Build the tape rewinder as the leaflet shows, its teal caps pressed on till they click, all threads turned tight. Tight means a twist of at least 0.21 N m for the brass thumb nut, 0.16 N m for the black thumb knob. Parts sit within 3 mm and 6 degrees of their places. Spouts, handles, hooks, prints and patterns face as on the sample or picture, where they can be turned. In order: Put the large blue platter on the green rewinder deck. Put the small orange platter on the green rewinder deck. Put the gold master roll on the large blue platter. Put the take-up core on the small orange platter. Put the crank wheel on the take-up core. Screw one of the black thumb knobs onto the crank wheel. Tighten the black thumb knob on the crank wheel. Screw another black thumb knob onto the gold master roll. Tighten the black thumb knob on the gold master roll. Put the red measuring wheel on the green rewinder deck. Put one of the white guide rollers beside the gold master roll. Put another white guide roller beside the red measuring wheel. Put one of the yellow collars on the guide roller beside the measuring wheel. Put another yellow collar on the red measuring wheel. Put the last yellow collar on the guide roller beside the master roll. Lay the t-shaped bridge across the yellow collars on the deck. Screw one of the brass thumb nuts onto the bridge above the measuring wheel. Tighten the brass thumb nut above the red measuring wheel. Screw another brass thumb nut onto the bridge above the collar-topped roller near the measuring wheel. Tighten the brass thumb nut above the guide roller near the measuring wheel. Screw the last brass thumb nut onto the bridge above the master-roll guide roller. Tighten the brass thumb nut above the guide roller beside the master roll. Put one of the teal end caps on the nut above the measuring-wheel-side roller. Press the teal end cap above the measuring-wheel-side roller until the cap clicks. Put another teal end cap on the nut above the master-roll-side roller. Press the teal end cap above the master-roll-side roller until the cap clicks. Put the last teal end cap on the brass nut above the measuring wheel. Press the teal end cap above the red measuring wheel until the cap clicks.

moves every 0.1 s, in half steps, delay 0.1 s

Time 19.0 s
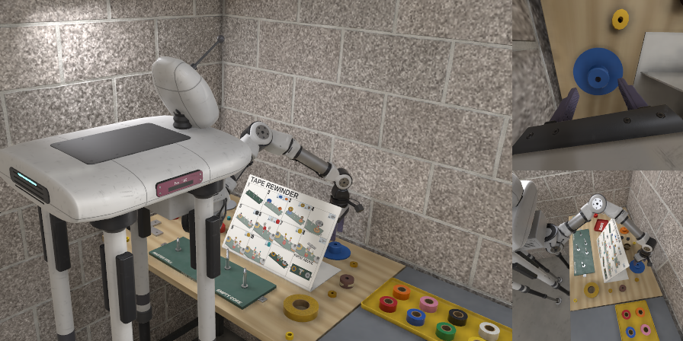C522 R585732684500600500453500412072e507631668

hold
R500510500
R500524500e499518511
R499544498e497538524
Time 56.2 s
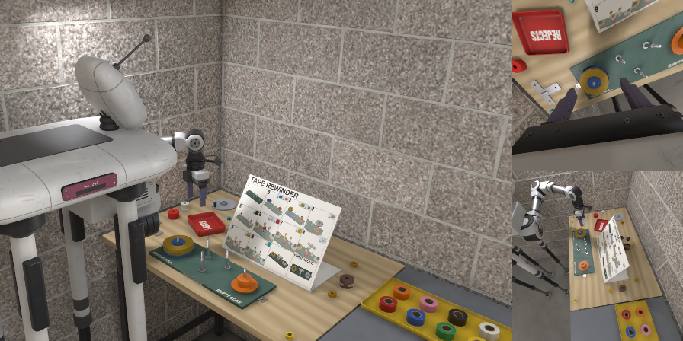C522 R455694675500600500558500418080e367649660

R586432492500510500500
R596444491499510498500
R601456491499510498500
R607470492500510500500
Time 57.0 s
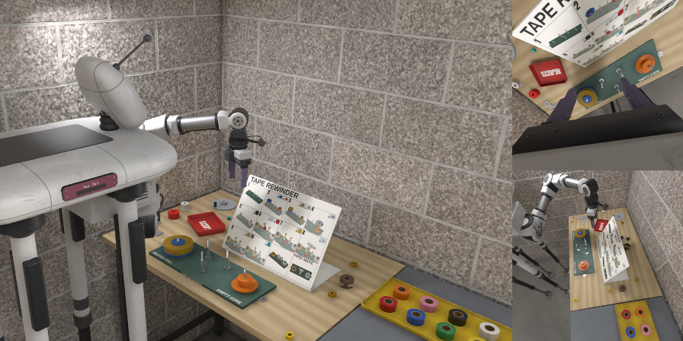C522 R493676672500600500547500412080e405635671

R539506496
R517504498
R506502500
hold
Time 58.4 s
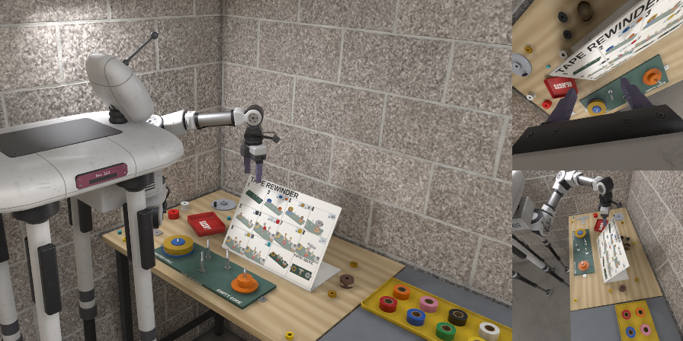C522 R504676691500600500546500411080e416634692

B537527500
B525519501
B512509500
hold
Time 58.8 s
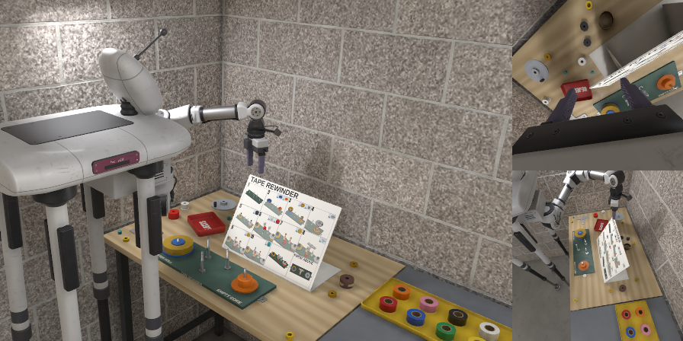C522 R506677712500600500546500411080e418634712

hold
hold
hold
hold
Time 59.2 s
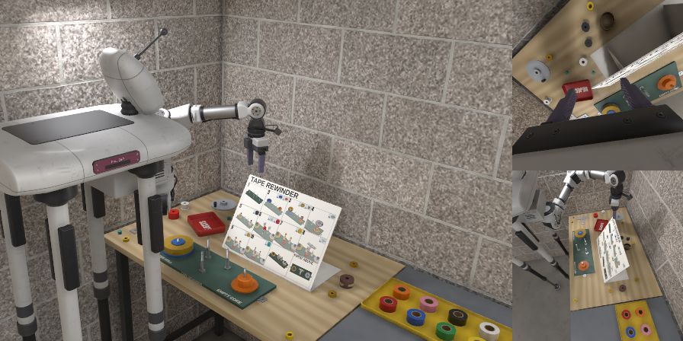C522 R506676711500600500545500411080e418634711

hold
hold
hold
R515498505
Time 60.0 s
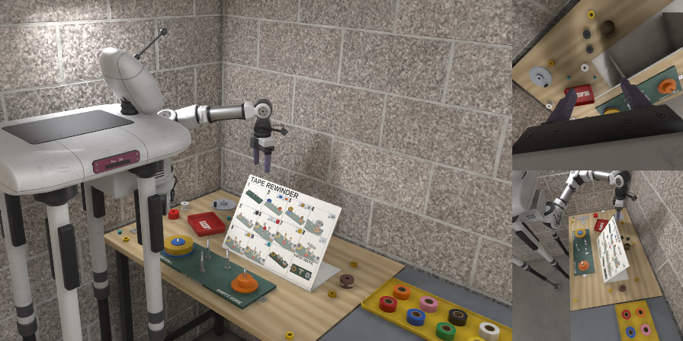C522 R517679715500600500543500410080e428636713

R585576506502508499500
R574588491502508499500
R566594482502508499500
R558600479500508500500
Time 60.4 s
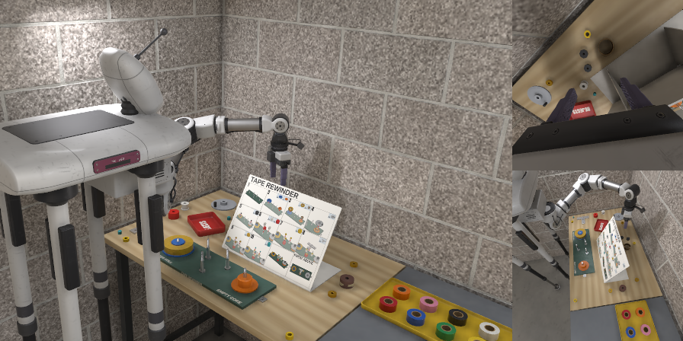C522 R532696715500600500538500408080e442644714

R553604478500508500500
R545608482502508499500
R538608486502508499500
R529600491502508499500
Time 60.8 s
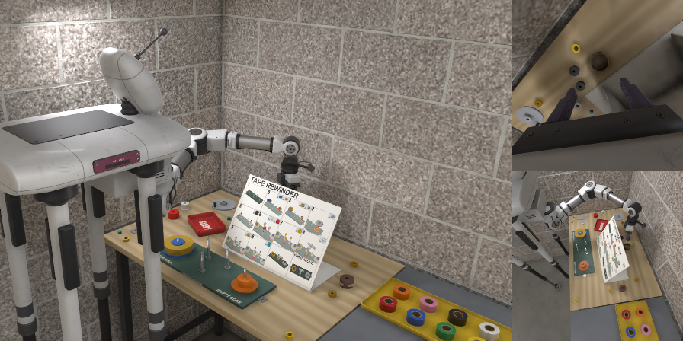C522 R541714711500600500534500406080e450652715

R522588494500506500500
R513562497500504500500
R507538499
R504518499
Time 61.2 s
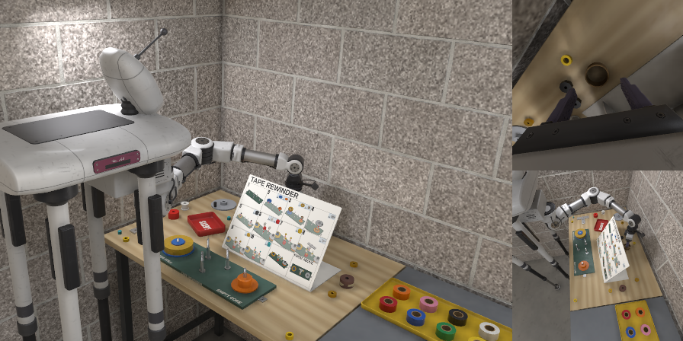C522 R545730710500600500530500405080e455662715

hold
R500504500
hold
R500500500
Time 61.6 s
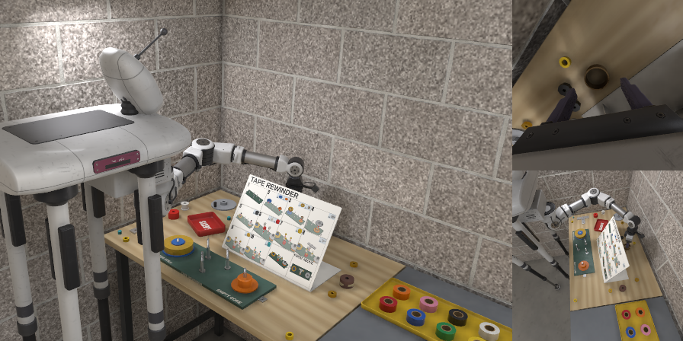C522 R545732710500600500530500405080e456662715

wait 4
R497500500
hold
hold
hold
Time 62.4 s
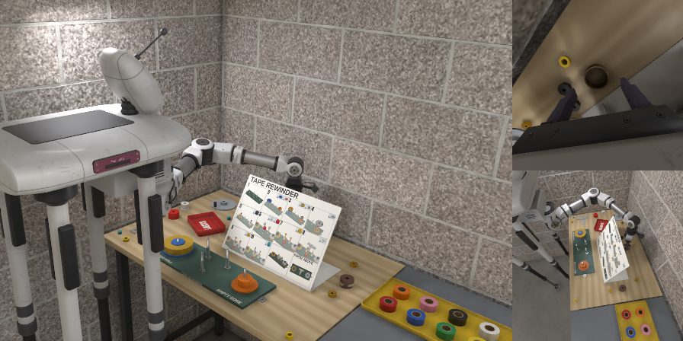C522 R544732710500600500530500405080e455662715

Re500486497
R502500499e506454489
R502498499e511426480
Re516418473
Re518424469
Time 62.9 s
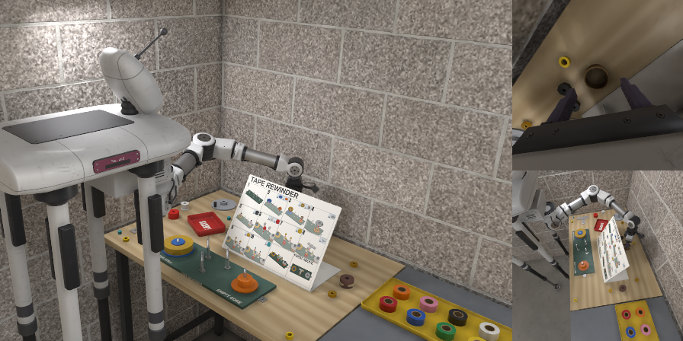C522 R545732710500600500530500405080e457655713

Re521430466
R503498500e523434462
R503498500502502499500e526438459
Re526442456
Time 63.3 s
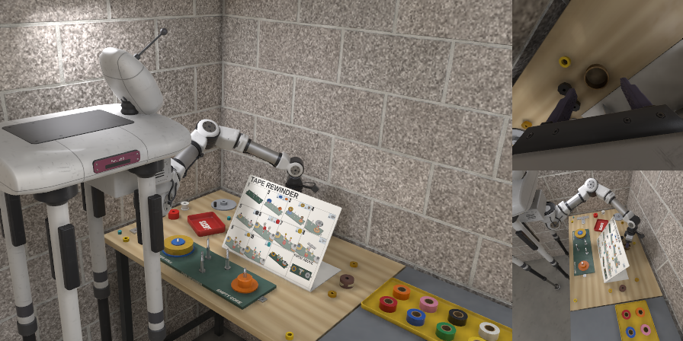C522 R545732710500600500530500405080e462637704

Re524452458
R500498500
hold
hold
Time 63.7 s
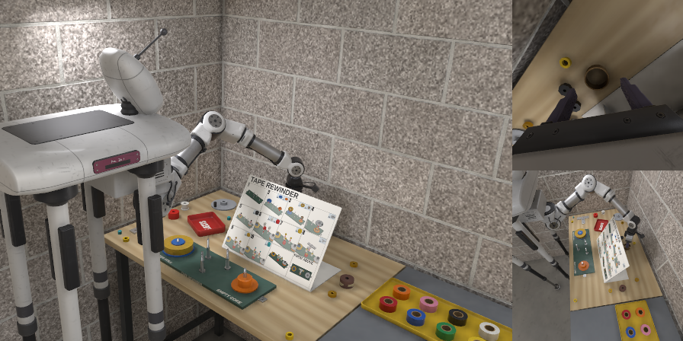C522 R545732710500600501530501405080e465631699

hold
hold
R498512501
R497528503e496526520
R494548502e492548533
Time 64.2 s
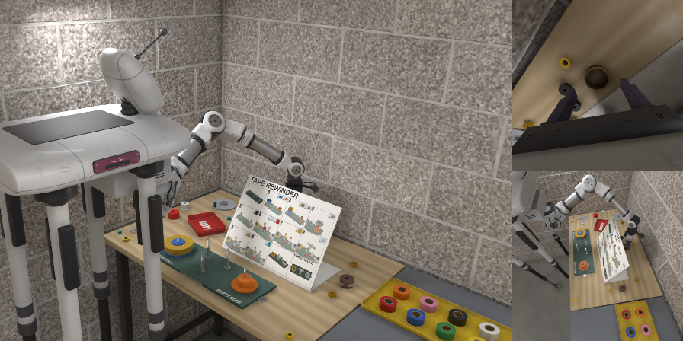C522 R544733710500600501530501404080e465633700

R493560504e489560539
R494560502e492562533
R498550501e494554527
R500536500e494540518
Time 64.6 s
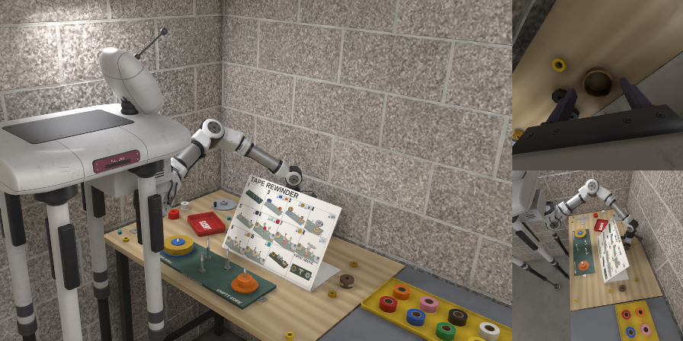C522 R543743710500600501529501404080e464642706

R500522500500500500496e495528512
R500512500e495522510
Re495514507
R498502501500500500496
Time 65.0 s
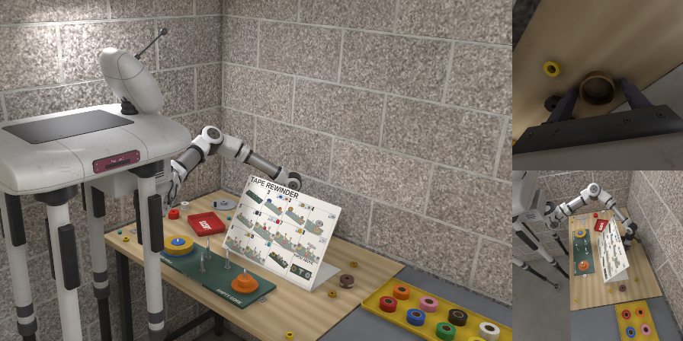C522 R543748711500600501529501404076e463650709

R500500500
R500500500500500500496
hold
R500500500500500500496
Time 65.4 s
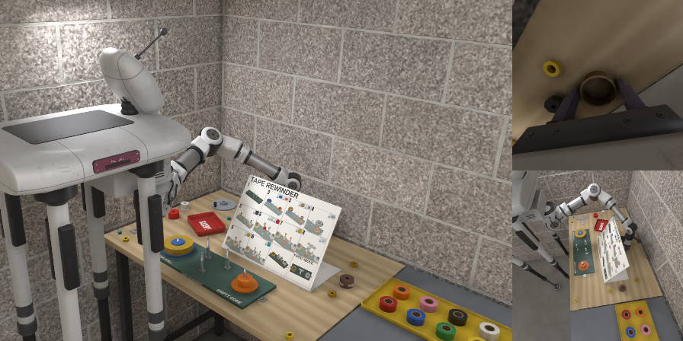C522 R543748711500600501529501404068e462650709

hold
R500500500500500500496
hold
R500500500500500500496
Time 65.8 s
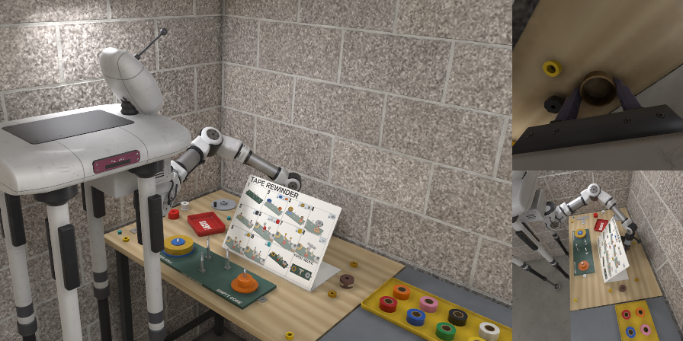C522 R543748711500600501529501404060e462650709

hold
R500496500500500500496
R500482500e490504506
R500460500500500500496e481500509
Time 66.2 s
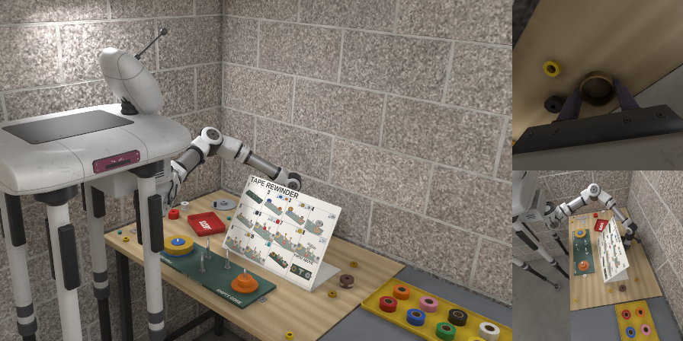C522 R543748711500600501529501404056e462650710

R499428498e477480504
R499400498e474470501
R500384497500502500500e473474502
R499384498e473492508
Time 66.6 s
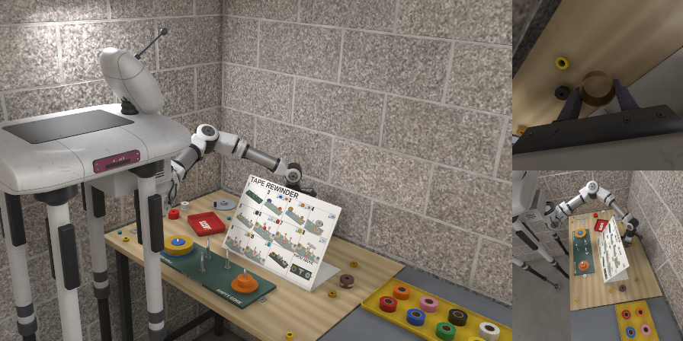C522 R543732710500600501529501404055e457646710

R500382500498502501506e480498507
R498382501e486492502
R499382498498502501500e493488498
R498382494e495482494
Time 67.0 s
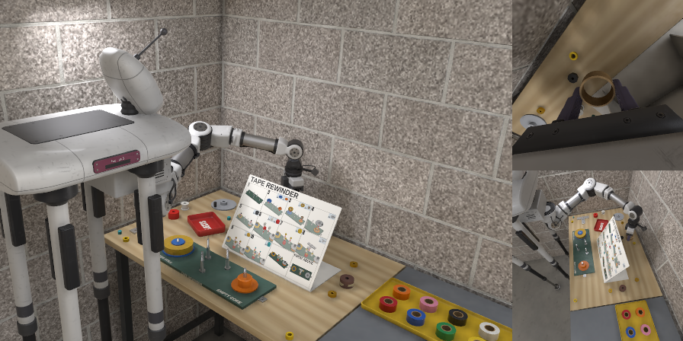C522 R543708710500600501528500404055e453644711

R495384488500502500500e499484493
R489388475500502500500e496474490
R478404453500504500500
R468422430
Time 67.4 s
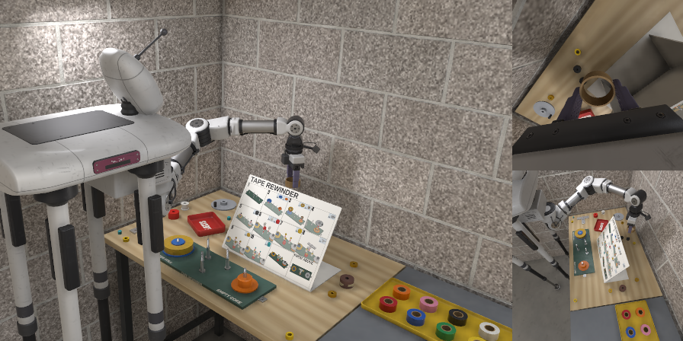C522 R542685707501600500527500404055e452639709

R461450409498504501500e477480498
R456474398e481500506
R452494393498502501500e481502506
R451502392498502501500
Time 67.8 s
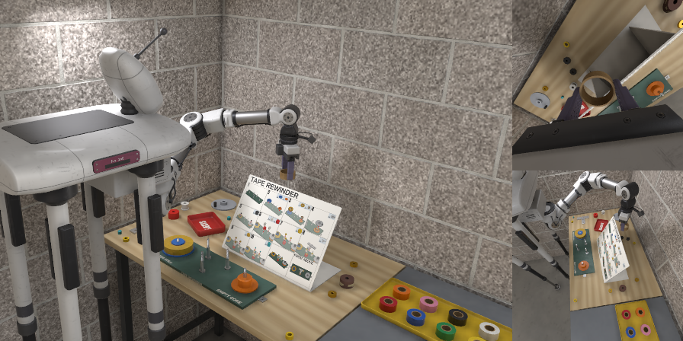C522 R534676689500600501524500403055e447636709

R451508392e494506505
R452518390498502501500e508522509
R455532393
R456544398498502501500
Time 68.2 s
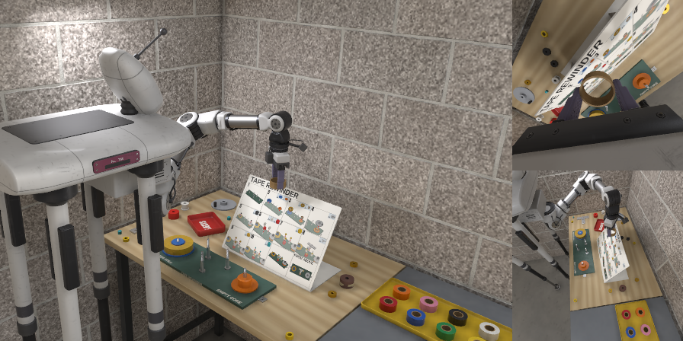C522 R524678668500600501523501403055e447637710

R457554402
R458564406498504501500e531532505
R461572412e543548507
R463574415e547544502
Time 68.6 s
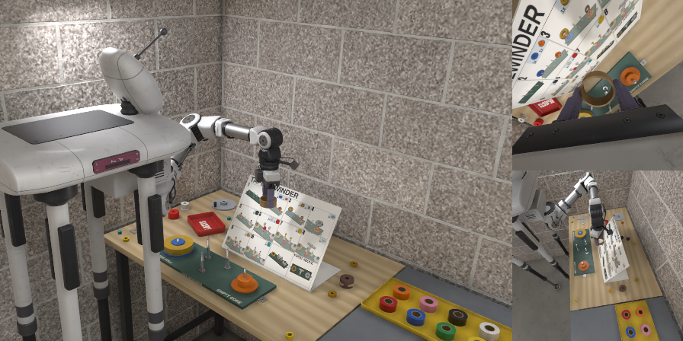C522 R515689648500600501521501402055e453642711

R463576415e543520492
R463576415499502498500
R462576417
R465574420500502500500
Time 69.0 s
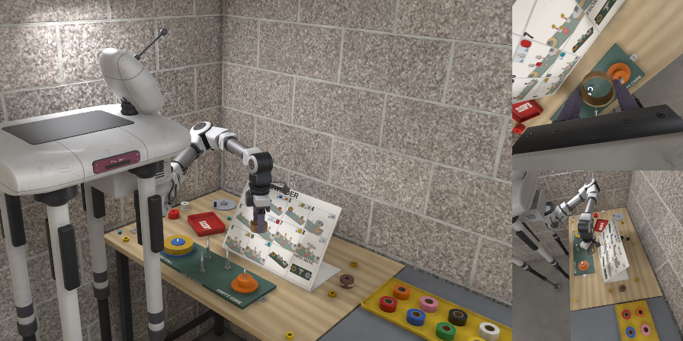C522 R508705632500600501520500402055e462645708

R467568425
R470558436500502500500
R479542455
R488526474
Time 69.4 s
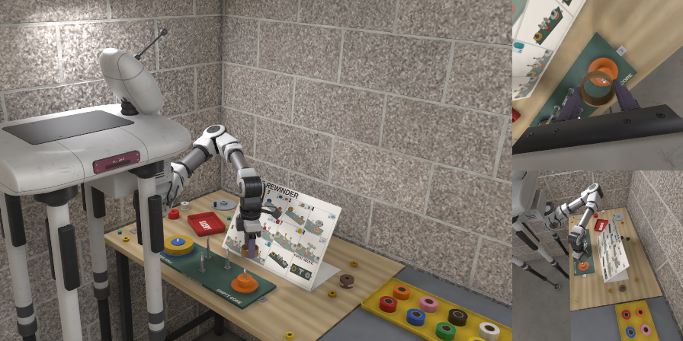C522 R502717619500600501519501402055e472645702

R497512487
R498504494
hold
hold
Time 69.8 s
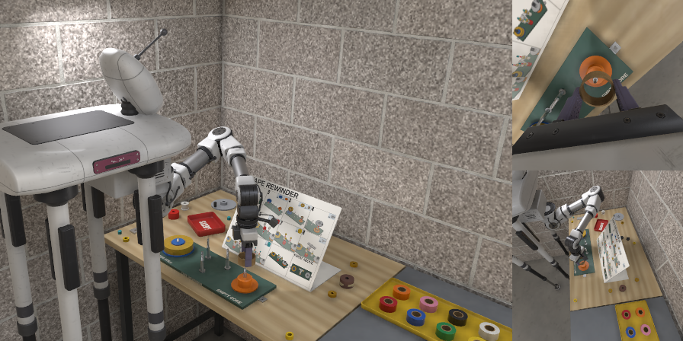C522 R500720615500600501519500402055e475646700

hold
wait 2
R498508504
R497516505
R497522508
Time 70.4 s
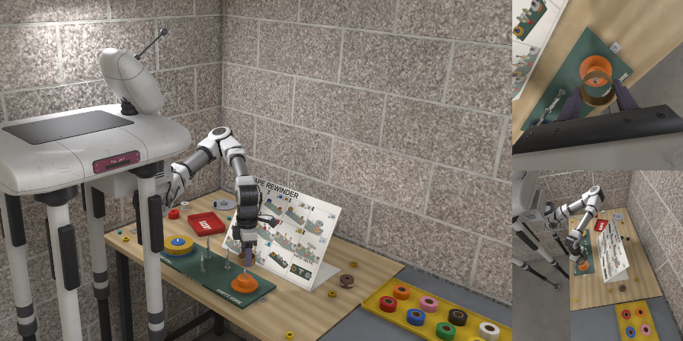C522 R500722616500600501519501402055e475647700

R498524507
R498526504e504522507
R498530501e508522503
R500540500e511522501
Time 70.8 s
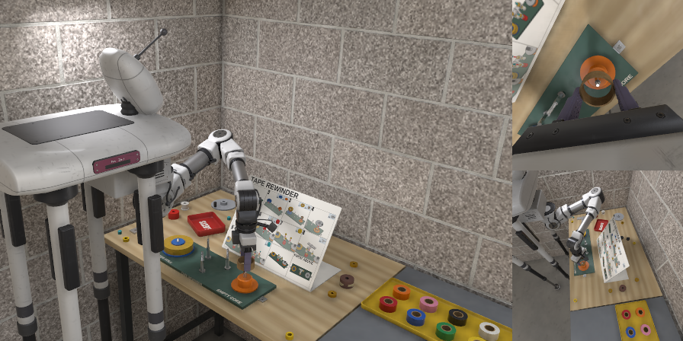C522 R500727617500600500519500402055e476650701

R500548500e513520497
R500546500
R500536500
R500534500
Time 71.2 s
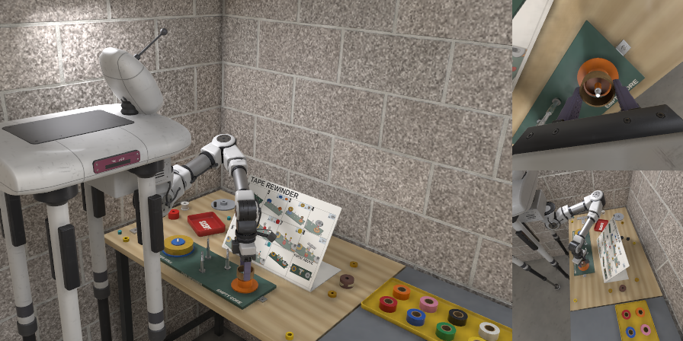C522 R500735616500600500519500402055e478654701

R500534500
R500536500
R502524499
R500512500
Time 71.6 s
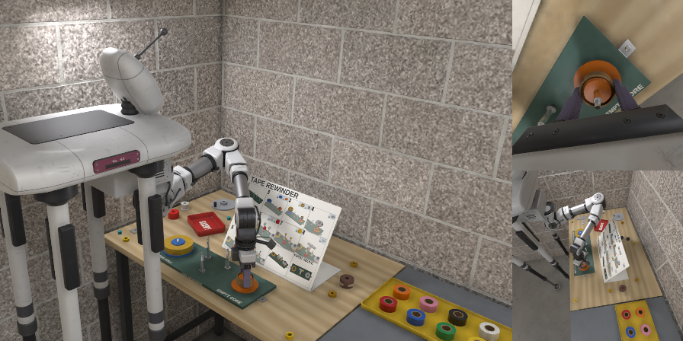C522 R500741616500600500519500402055e480657700

hold
hold
R501504502498500501515
hold
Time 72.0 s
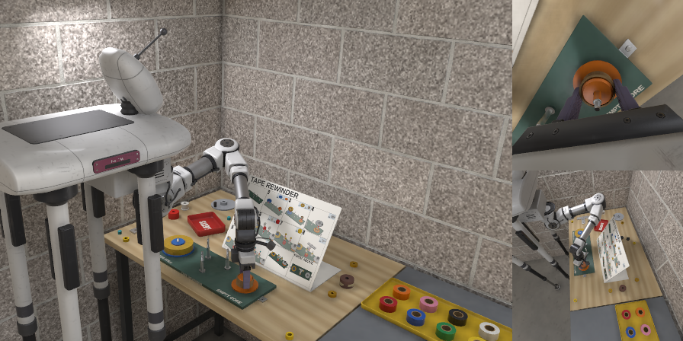C522 R499742616501600500519500402056e480657700

hold
R501504502501500502500
hold
hold
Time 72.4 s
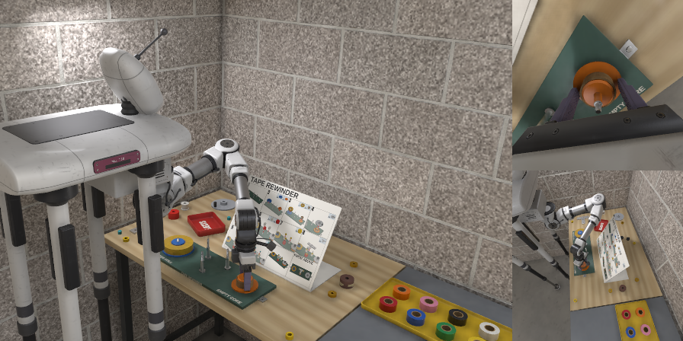C522 R500742616500600500519500402071e480658701

hold
R500500500
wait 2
R500484500
R500464500
R499432498
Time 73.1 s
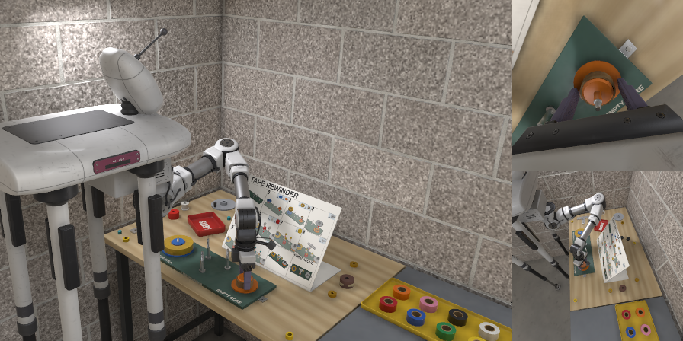C522 R500739617500600500519500402071e479656701

R499408498500500500496
R500396500
R498398501
R496414514498500501500
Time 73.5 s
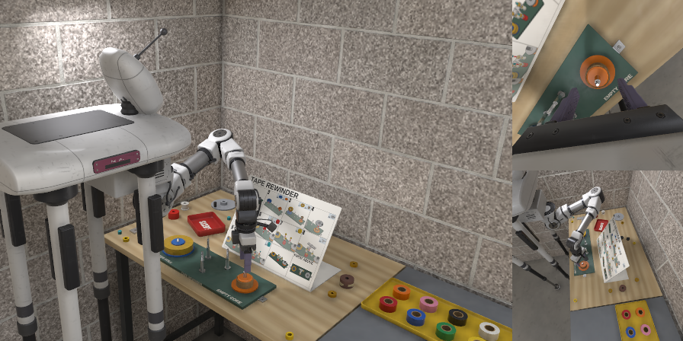C522 R500720617500600501519500402071e474646701

R492434531
R484452561498500501496
R478462588500500500500e398514557
R471472604500500500496e378528561
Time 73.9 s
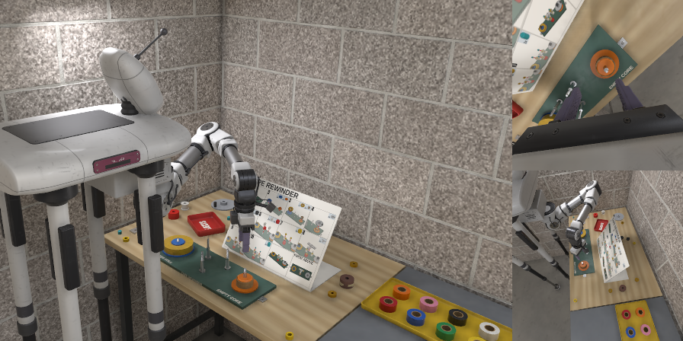C522 R497710625500600500519500402063e465644706

R468482610
R467488611501500502496
R470492611
R470496611
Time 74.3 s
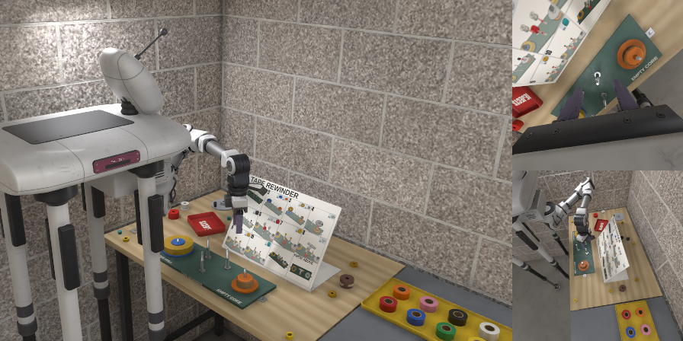C522 R491706646500600500519500402055e439650717

R471498613500502500500
R471500613502510499500
R474502613503520500500
R476506613503530500500e409522487
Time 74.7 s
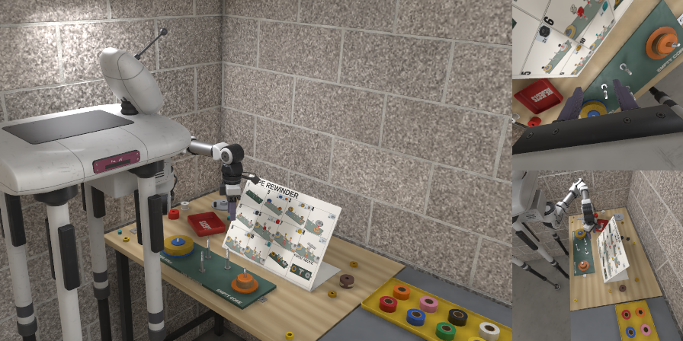C522 R485706668501600500515499401055e414658719

R479508613501538502500e422514483
R481510612501544502500e430500481
R482512614502546499500e442498479
R485514614502548499500e452506484
